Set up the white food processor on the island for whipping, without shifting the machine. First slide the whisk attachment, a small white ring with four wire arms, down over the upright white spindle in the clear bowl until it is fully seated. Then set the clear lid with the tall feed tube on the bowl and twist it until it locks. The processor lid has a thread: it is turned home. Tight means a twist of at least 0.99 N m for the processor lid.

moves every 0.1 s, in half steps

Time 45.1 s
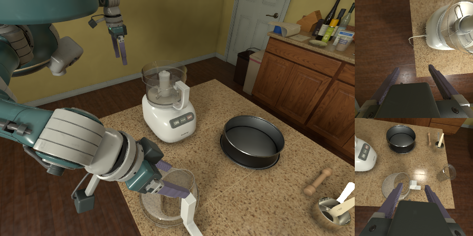C541 R502593301551582526552495414061e422546311 L440594450500600500554500416080e394542480

R500532500e500534500 L500534500e500536500
R500548500e500546500 L498548501e500548500
R500558500e500550500 L500556500e501554502
R500550500e498544501 L500548500e500546500
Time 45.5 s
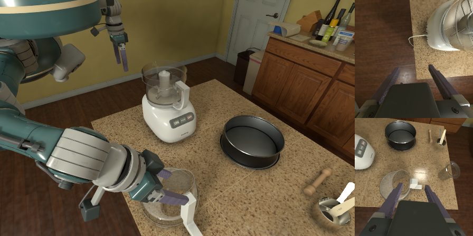C541 R502602301551582526552496414061e422554311 L440603450500600500554500416080e394551480

R500542500e498540501 L500542500e500540500
R500542500e500542500 L500542500e500542500
R500546500e500548500 L500546500e500546500
R500542500e500546500 L500542500e500544500
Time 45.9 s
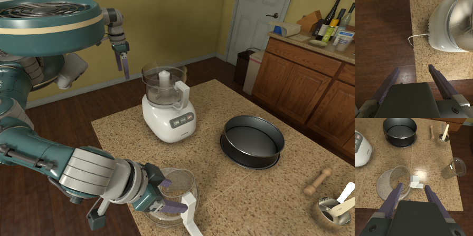C541 R502610302551582526552495414061e422563311 L440612450500600500554500416080e394559480

R500530500e500540500 L500530500e499536498
hold
hold
hold
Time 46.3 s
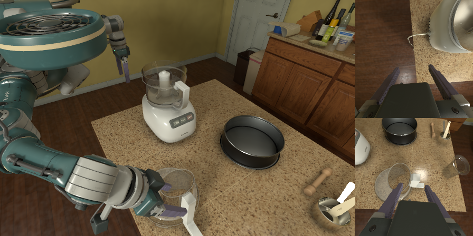C541 R502614302551582526552495414061e422568311 L440615450500600500554500416080e394564480

hold
hold
R502504501
R510518506
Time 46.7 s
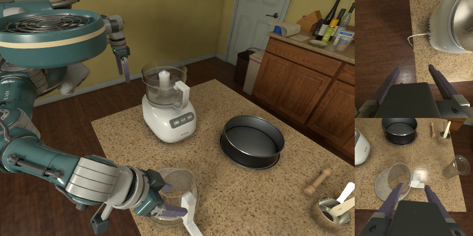C541 R502615302551582526552495414061e422568311 L440615449500600500554500416080e394564480

R520534513
R529544515
R531550516
R533552516
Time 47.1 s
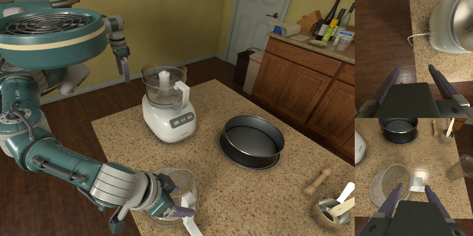C541 R508624305551582527552496415061e427569313 L440615449500600500554500416080e394564480

R531550516
R528544513
R523536510
R514522505
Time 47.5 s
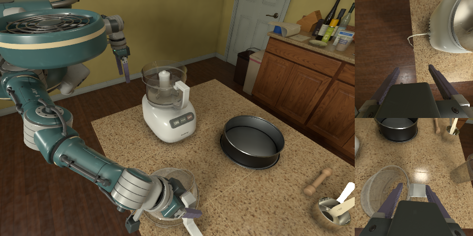C541 R513632308551582527552496415061e435572319 L440615450500600500554500416080e394564480

hold
hold
R500500500500500500460
R501500502500500500460
R500500500500500500460
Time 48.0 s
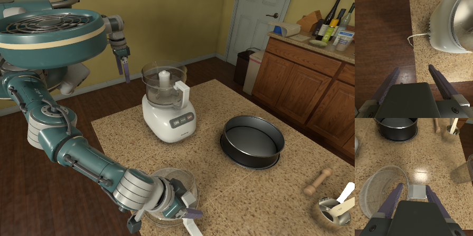C541 R513632308551582527552495415061e436572320 L440615450500600500554500416080e394564480

hold
R500500500500500500460
R500500500500500500460
R502500501500500500490
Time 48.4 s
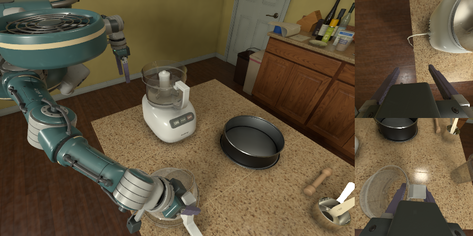C541 R513632308551582527552496415042e436572320 L440615449500600500554500416080e394564480

R502500499499500498490
R502500499499500498490
hold
hold
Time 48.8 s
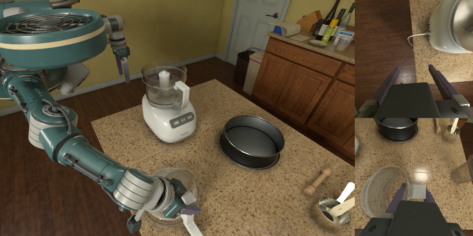C541 R513632308550582527552496415042e437573321 L440615449500600500554500416080e394564480

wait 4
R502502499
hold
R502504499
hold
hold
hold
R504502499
